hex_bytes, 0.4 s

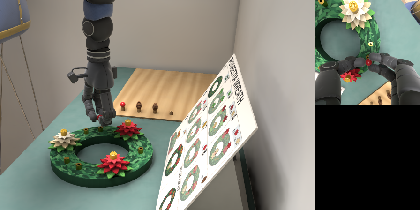R -146 420 848, -1 100 0, -51 0 86, 6, tips 0 -16 158, 15 12 160, -15 13 160. Base. Camera 476, 1 40 92, 100 -3 0

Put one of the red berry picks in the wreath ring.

8037F6852800800800FFF800800800800800800800800800800800800
